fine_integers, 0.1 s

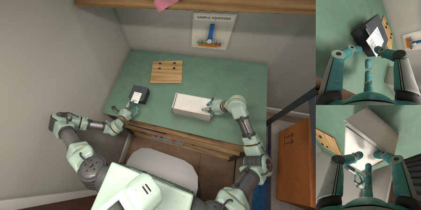R 561 -126 121, 16 50 -85, -98 -1 -20, 30, tips 0 -23 146, 20 11 147, -20 12 146. L 467 369 74, 88 3 -47, 47 1 88, 35, tips 0 25 146, 22 -13 146, -22 -13 146. Base. Camera 136 -98 1040, 35 27 -89, 33 -93 -15
56149,-12562,12135,-19085,17922,3184,2997,0,-2299,14635,2029,1073,14650,-1986,1162,14641,46713,36880,7437,15442,15910,9514,3487,0,2481,14646,2222,-1289,14615,-2216,-1324,14629,0,0,0

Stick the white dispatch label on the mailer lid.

56209,-12551,12063,-19060,17885,3208,3217,0,-2288,14634,2310,1154,14682,-1965,1195,14616,48619,36943,7572,15450,15915,9510,2704,0,1981,14646,1988,-1129,14616,-1816,-1124,14629,-1,-16,4
